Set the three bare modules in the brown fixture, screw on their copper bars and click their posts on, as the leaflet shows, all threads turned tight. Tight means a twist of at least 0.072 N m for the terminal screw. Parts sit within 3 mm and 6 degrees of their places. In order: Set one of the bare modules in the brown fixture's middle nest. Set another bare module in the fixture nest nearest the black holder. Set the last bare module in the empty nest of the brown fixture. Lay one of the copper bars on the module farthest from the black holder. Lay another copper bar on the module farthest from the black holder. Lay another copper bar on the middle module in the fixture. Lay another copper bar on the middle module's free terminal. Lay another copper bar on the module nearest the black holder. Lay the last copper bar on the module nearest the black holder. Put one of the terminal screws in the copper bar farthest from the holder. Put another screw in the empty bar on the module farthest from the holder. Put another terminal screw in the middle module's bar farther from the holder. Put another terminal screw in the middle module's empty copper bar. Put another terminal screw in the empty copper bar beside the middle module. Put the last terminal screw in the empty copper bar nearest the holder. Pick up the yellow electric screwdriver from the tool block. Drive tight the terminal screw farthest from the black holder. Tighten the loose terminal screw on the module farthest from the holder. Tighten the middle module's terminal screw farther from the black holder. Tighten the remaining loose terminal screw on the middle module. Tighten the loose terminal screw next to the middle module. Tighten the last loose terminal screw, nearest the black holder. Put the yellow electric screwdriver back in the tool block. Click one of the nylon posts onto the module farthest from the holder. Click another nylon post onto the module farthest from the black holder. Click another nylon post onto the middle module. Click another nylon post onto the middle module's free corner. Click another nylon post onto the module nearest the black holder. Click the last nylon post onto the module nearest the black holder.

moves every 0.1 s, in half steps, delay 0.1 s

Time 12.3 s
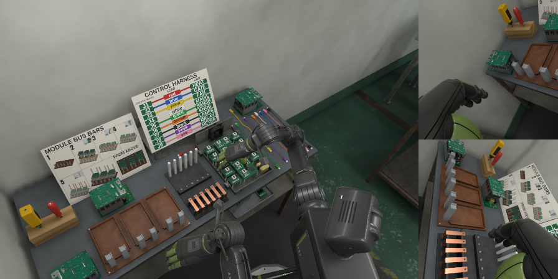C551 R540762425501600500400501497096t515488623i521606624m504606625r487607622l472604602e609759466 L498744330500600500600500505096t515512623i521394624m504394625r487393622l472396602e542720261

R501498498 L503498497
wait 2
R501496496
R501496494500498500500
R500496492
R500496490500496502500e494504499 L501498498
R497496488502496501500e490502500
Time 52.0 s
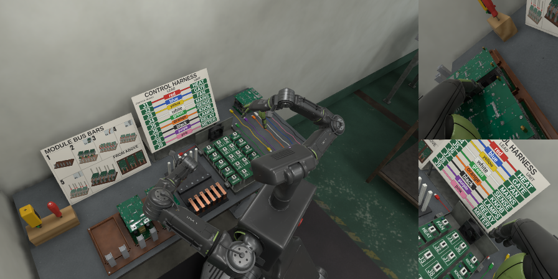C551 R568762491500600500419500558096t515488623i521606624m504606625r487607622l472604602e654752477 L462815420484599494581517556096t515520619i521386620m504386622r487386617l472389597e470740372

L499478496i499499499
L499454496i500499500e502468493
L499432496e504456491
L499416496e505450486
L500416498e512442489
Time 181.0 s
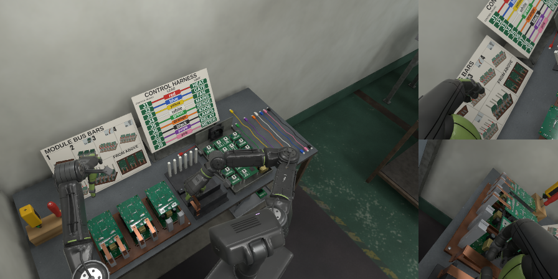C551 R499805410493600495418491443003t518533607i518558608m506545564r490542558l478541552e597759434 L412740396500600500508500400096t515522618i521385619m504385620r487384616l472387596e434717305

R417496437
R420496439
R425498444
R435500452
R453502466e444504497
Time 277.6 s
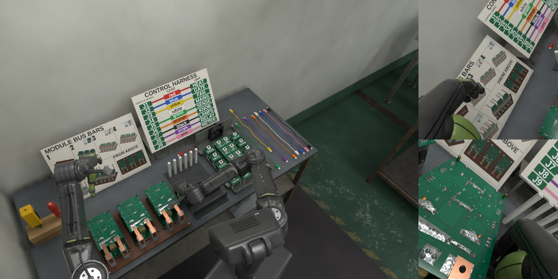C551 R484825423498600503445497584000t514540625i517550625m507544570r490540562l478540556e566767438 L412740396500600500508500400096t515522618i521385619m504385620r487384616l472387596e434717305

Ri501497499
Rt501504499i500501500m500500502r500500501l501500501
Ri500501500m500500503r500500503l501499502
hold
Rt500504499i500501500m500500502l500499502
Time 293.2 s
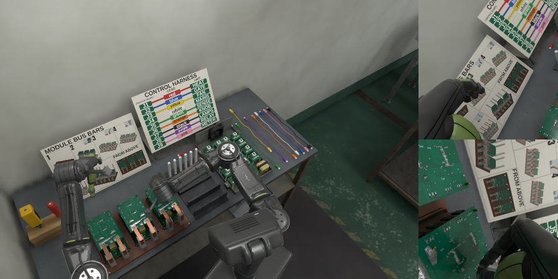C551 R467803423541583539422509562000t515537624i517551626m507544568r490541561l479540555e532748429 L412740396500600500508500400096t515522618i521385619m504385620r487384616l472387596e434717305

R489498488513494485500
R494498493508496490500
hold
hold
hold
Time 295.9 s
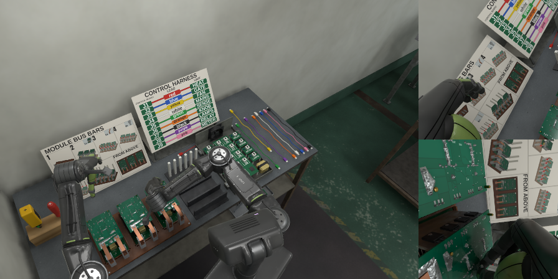C551 R466807422546576546421512560000t515537624i517551626m507544568r490541561l479540555e527749426 L412740396500600500508500400096t515522618i521385619m504385620r487384616l472387596e434717305

Rt500498500i500502500
Rt500496500i499504500
Rt500492500i498513500m500500502r500500501l500500501
Rt500492500i498514499m500500504r500500502l500500502
Rt500497500i498515499m500499504r500500503l500499503
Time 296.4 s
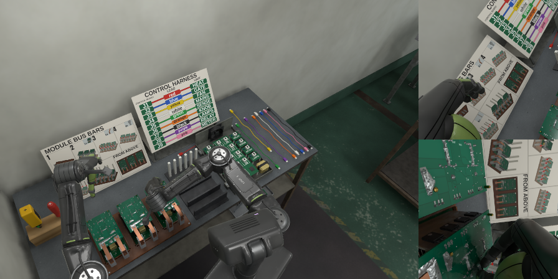C551 R466807422546576546421512560004t515531624i516556625m507544569r491541561l479540556e527749426 L412740396500600500508500400096t515522618i521385619m504385620r487384616l472387596e434717305

Rt500501500i499511500m500499503
Rm499500502r500500502l500500502
Rr500500502
Ri499503501l500500501
Ri499502502m500500501
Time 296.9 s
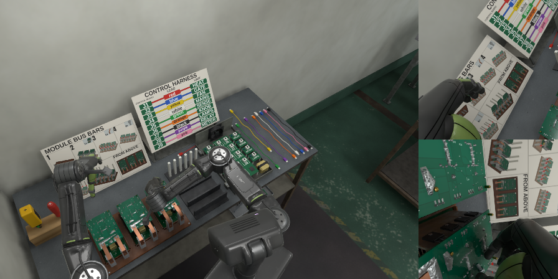C551 R466807422546576546421512560010t515530624i515567624m506544574r491541565l478539559e527749426 L412740396500600500508500400096t515522618i521385619m504385620r487384616l472387596e434717305

Ri499501502
Ri500500502
R504496501i500500501
R504486501i500500501
R504476501499502502500i500499500
R504468501494502510500i500497499
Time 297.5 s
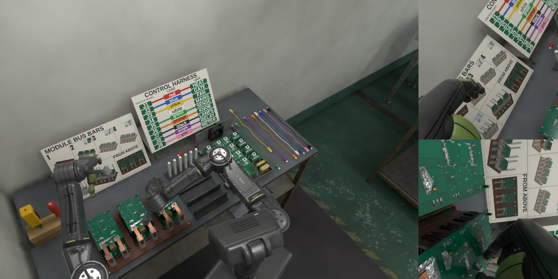C551 R466805422546576546421512560010t515530624i515566626m506543574r491541565l478539559e527748426 L412740396500600500508500400096t515522618i521385619m504385620r487384616l472387596e434717305

R507470502490504517500i500497499
R509476504487506522500
R512480505484506527500i500499500e545496524
R514482507480506529500
R514480507480508529500
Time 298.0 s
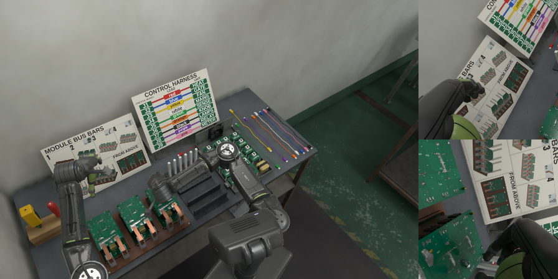C551 R467799423532589534422504562008t515530624i515563626m506543574r491541565l478539559e538747432 L412740396500600500508500400096t515522618i521385619m504385620r487384616l472387596e434716305

R512484505480508529500
R512482505482506529500
R514484507482506529500
R512484505482508529500
R512486505484506527500
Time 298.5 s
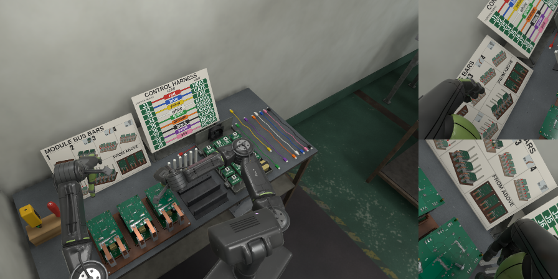C551 R469796424510598518425496567008t515530624i515563626m506543574r491541565l478539559e551749437 L412740396500600500508500400096t515522618i521385619m504385620r487384616l472387596e434716305

R509488504486504520500
R507492502491504514500
R504496499494502508500
hold
hold
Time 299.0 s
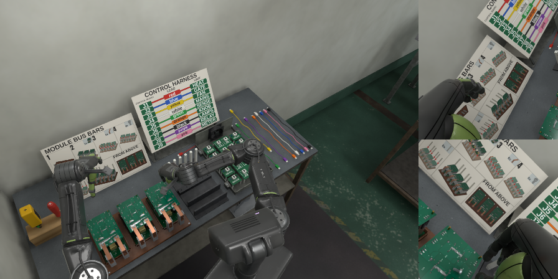C551 R470794425494600506429492570008t515530624i515563626m506543574r491541565l478539559e560752439 L412740396500600500508500400096t515522618i521385619m504385620r487384616l472387596e434716305

hold
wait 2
Rt500496501i499506501
Rt500483503i499520502
Rt500468501i499533500
Rt500464498i500536497
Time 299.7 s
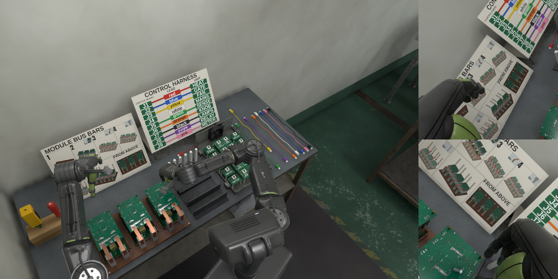C551 R470794425494600506429492570023t515521626i514575627m506544575r491541565l478539559e560752439 L412740396500600500508500400096t515522618i521385619m504385620r487384616l472387596e434716305

Rt500472496
Ri501512497
Ri501503499
hold
hold
R500498498499500504500t500506501i500494501
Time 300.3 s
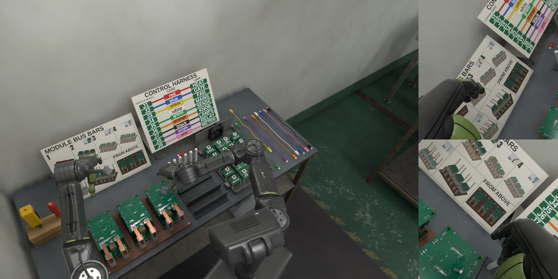C551 R470794425494600506429492570072t515488623i515605624m506544574r491541565l478539559e560752439 L412740396500600500508500400096t515522618i521385619m504385620r487384616l472387596e434716305

R500498500494500508500t501516501i500482498
R502498500487500515500t500517498i500483497
R502500500482500521500t500514494i500485490e540512503
R502504500477500524500t500512487i501487485
R500504498475500526500t501510485i501489487
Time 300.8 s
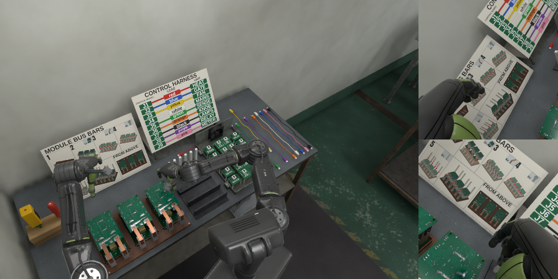C551 R470794425484599497430491571044t515506622i515586620m506544574r491541565l478539559e566754439 L412740396500600500508500400096t515522618i521385619m504385620r487384616l472387596e434716305

R500504498476498528500t501512488i501490492
R500504500476498528500t501512494i501491498
R500504500476500528500t501510498i501489500
R500504498476500528500t501510499i500495500
R500504498474498529500t500506500i500498500
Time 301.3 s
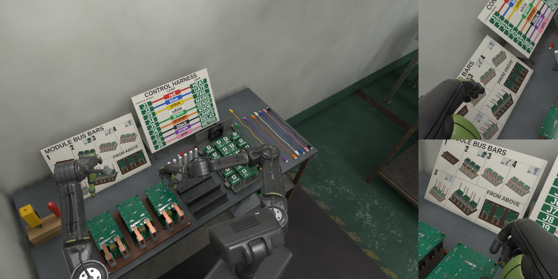C551 R469796424460588475432490573018t517523607i517569608m506544574r491541565l478539559e579760438 L412740396500600500508500400096t515522618i521385619m504385620r487384616l472387596e434716305

R500504498474498527500t500500499i501495498m500500499
R500506498475500526500t500498500i500498500m500500499
R498506499476500528500t501500500m500501500
R498506499477500526500t501503500m500500501
R500506498479500524500t500506498i501494498m500500499
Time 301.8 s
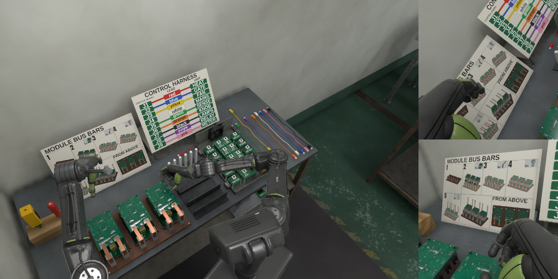C551 R467797423439564454434490575012t517527606i518564608m506544574r491541565l478539559e590766435 L412740396500600500508500400096t515522618i521385619m504385620r487384616l472387596e434716305

R499502496486500518500t501513494i503486493m500500497r499500497l501500497
R499502496490500511500t500500501i500501500m500500501r500500501l501500500
Rt500497502i499505502m500500502
Rm500500502r500500502l500500502
R505504497
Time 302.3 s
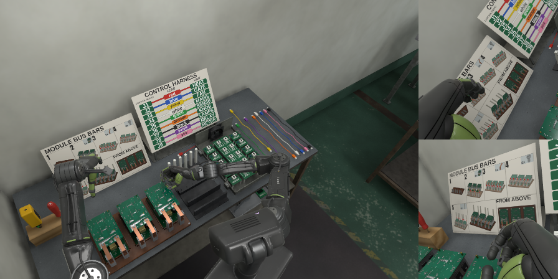C551 R467797423432552448435491576007t518531606i518562607m506543574r490540566l479539559e591769434 L412740397500600500508500400096t515522618i521385619m504385620r487384616l472387596e434716305

R512514497
R518524498
R522532497
R519528495
R513520495
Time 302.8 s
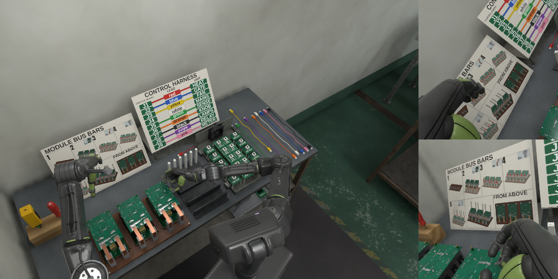C551 R470803423432552448436491576009t518530606i518564607m506544574r490540566l479539560e594771433 L412740396500600500508500400096t515522618i521385619m504385620r487384616l472387596e434716305

R507508496
hold
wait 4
R499496496
hold
hold
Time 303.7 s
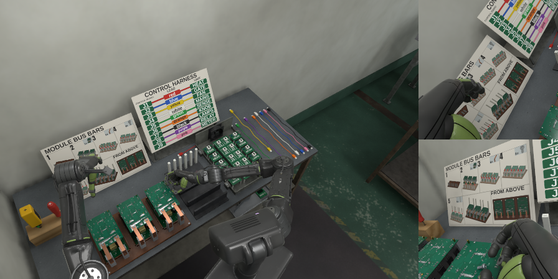C551 R472805423432552448435491576009t518530606i518564607m506544574r490540566l479539560e596772432 L412740397500600500508500400096t515522618i521385619m504385620r487384616l472387596e434716305

hold
R491502496
R480508494
R476510495
R476512495e474514504
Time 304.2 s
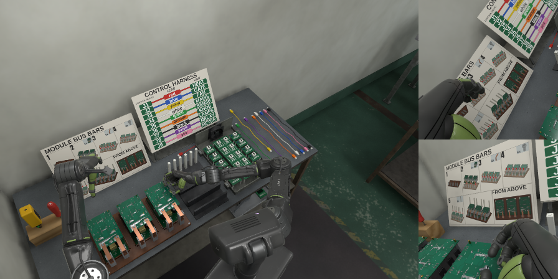C551 R469807422432552448435491576009t518530606i518564607m506544574r490540566l479539560e594774432 L412740396500600500508500400096t515522618i521385619m504385620r487384616l472387596e434716305

R485512495e482512502
R495512497e492510500
R501512498e495510497
R501510498e498506499
R500506498e496500501
